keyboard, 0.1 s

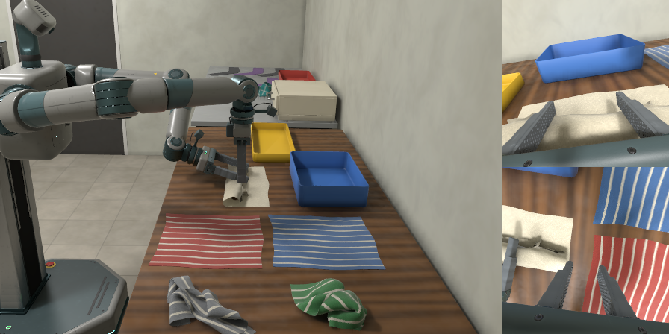R -14 548 1297, 0 100 0, 1 0 -100, 45. L -5 637 1531, 95 32 0, 0 0 -100, 109. Base. Camera 676, 1 37 93, 100 -2 0

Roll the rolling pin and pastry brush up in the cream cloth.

L> d2
